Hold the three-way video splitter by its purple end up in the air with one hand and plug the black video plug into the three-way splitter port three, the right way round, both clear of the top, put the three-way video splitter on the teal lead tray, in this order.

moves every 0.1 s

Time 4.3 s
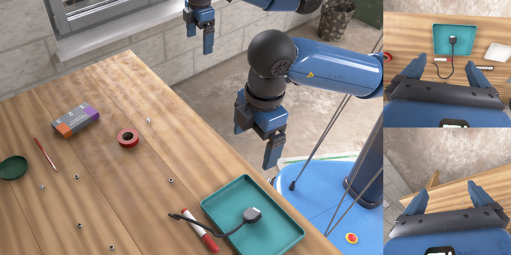C548 R502663485500600500546500411094e578629493 L529645367500600500546500411094e603610386

hold
B501498500
B502493502
B505487504
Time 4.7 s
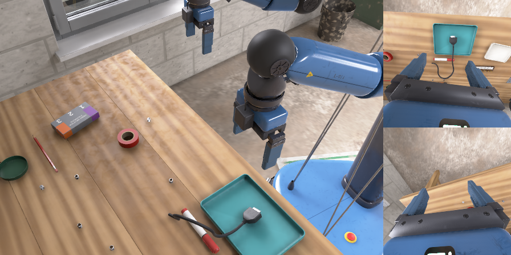C548 R501663485500600500547500412094e577629494 L528645368500600500547500412094e602610387

B507481505
B510474506
B512468508
L498500502 B515462510
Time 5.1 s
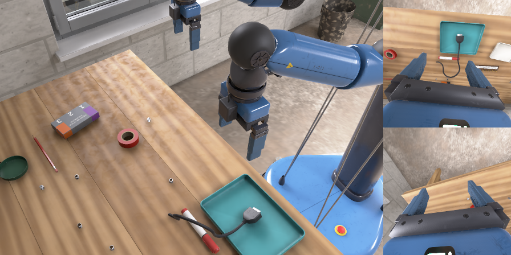C548 R490663491500600500549500413094e567629500 L520645374500600500549500413094e595610393

B516457511
B518452512
B520449513
B522445514
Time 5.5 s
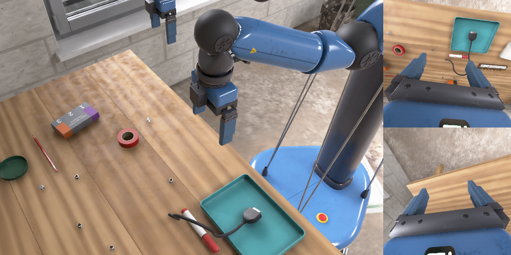C548 R472663499500600500552500415094e549629511 L506645384500600500552500415094e580610406

B522442515
B523438516
B525436516
B526435517
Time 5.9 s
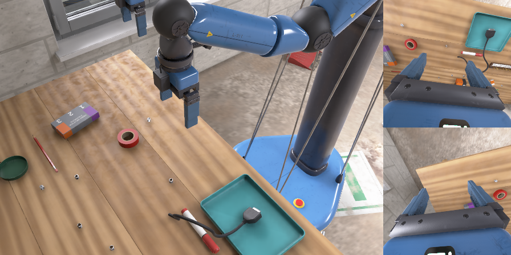C548 R447663510500600500556500417094e524629525 L487645396500600500556500417094e561610421

B525435517
B525434517
B525435517
R501499500 B525436517
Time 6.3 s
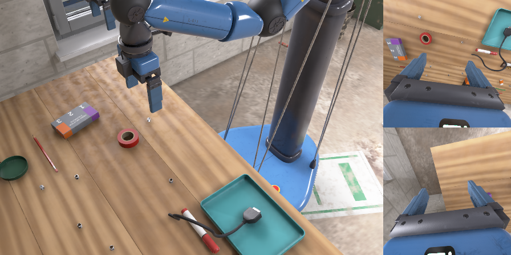C548 R421663519500600500561500420094e497629538 L466645407500600500561500420094e539610436

B524438516
B523440515
B522444514
B520447513
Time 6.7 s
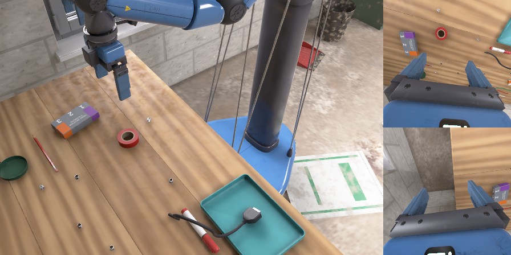C548 R396663526500600500564500423094e472629549 L447645417500600500564500423094e519610449

B519451513
B517456512
B515461510
B512466508
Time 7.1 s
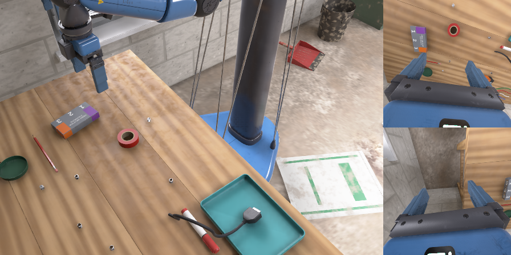C548 R379663530500600500567500426094e452629556 L433645423500600500567500426094e503610458

B510472507
B508478506
B506484504
B504491502
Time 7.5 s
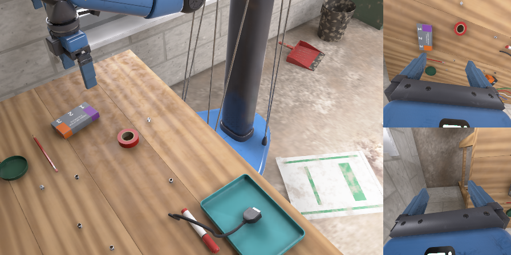C548 R371663532500600500568500427094e442629559 L427645426500600500568500427094e495610463

hold
hold
hold
hold
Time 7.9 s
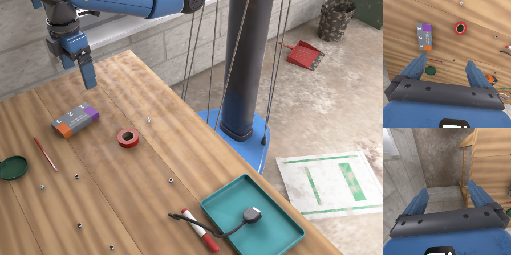C548 R371663532500600500568500427094e442629560 L428645425500600500568500427094e494610463

hold
hold
hold
hold
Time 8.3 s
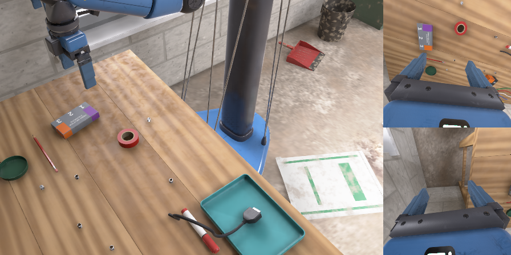C548 R371663532500600500568500427094e442629560 L427645426500600500568500427094e494610463

hold
R503500497500494500486 L498510507497499503500
R504502494499487501500 L495522516494498506500
R505504493499484501500 L493528522493498507500
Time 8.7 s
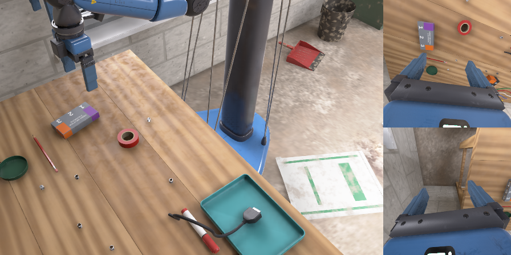C548 R372664530499600499577500436094e443629559 L426652430494600494569500428094e497614467

R505504493499483500500 L492529523492498508500
R505503492499483500500 L492531523492498508500
R506503491499483501500 L492531523492498508500
R506504491499483501500 L492530522491498508500
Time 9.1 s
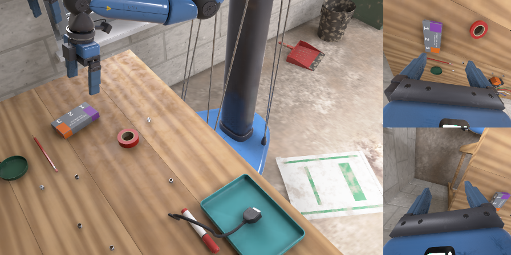C548 R374666526499600498591500458080e444630559 L422665441483597482572499430094e504623477

R506504492499483501500 L493531522492498508500
R506504492498482501500 L492531523492498509500
R505503492498482500500 L492530523492498509500
R505503492499483500500 L493528522493498508500
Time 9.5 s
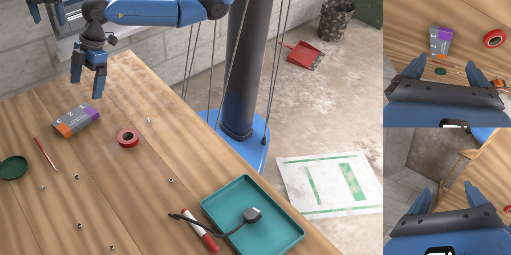C548 R377667523499600495599500485080e446631559 L418679450472591469574500433094e512628485

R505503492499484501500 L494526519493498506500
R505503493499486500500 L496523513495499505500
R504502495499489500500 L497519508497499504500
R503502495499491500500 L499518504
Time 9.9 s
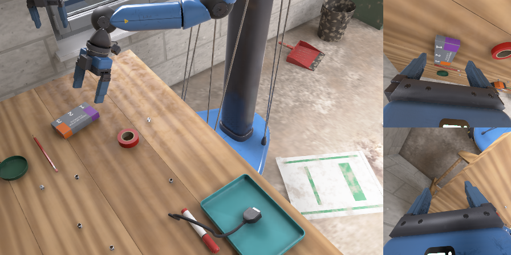C548 R379669520500600494600500505080e447631558 L416689456467587462576500434094e515630489

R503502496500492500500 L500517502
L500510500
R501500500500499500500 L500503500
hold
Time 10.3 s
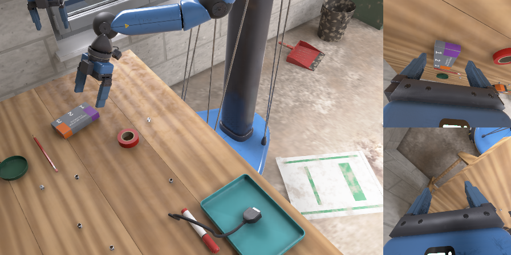C548 R379669519500600494599500511080e448631558 L416693456467587462576500434094e514630489

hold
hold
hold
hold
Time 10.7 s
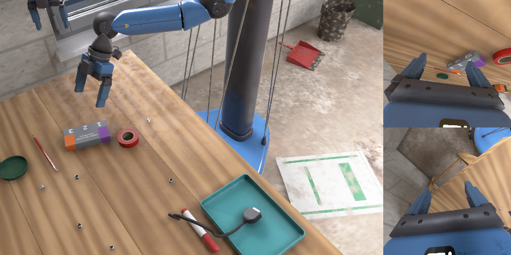C548 R379669519500600494599500511080e448631558 L416693456467587462576500434094e514630489

hold
L506501492500506500500
L511503483500512500500
L515505478500515500500
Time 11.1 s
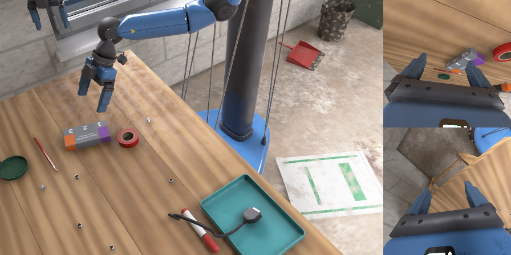C548 R379669519500600494599500511080e448631558 L419694451463587467567500426094e518631488

L516505476500516500500
L516505475500516500500
L516505476500516500500
L515505478499516500500
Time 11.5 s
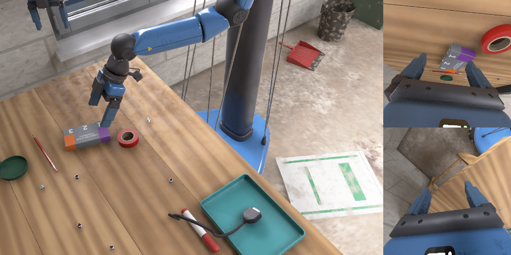C548 R379669519500600494599500511080e448631558 L427696440456587477547500412094e525633484

L514505479499514500500
R500500500 L508508483500511500500
L502512487500507500490
L497513492500503500500
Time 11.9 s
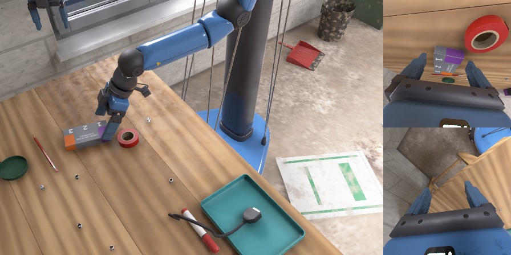C548 R379669519500600494599500511080e448631558 L429701433453587483533500406094e526633481

L494513497
L493512499
L494510499
L497506499
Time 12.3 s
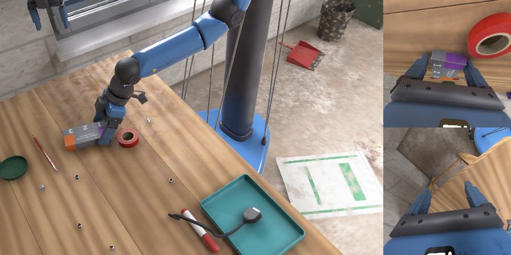C548 R379669519500600494599500511080e448631558 L426706432453587484533500406084e522631478

hold
hold
L501500500500500500460
L500500500500500500460
L500500500500500500460
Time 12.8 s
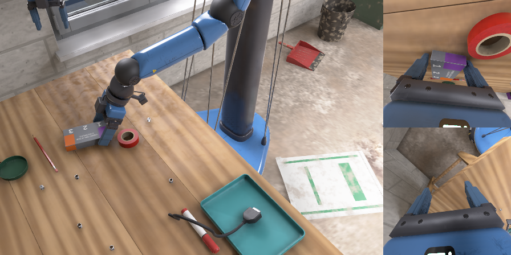C548 R379669519500600494599500511080e448631558 L427706432453587484533500406084e521631478

hold
L501499500500500500460
L501500501500500500490
R501500499500499500500 L500499501500500500490
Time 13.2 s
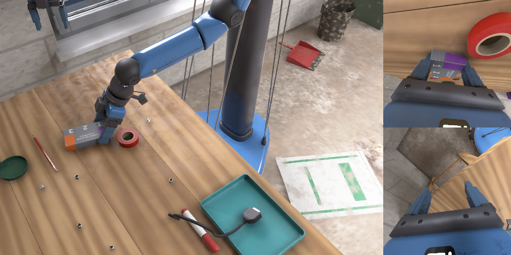C548 R379669519500600494599500511080e448631558 L427706432453587483533500406070e521631478

R507501495499494500500 L500494500500500500490
R514502490499488500500 L500488500
R519503487499484500500 L499483500
R521503486499483500500 L500481500
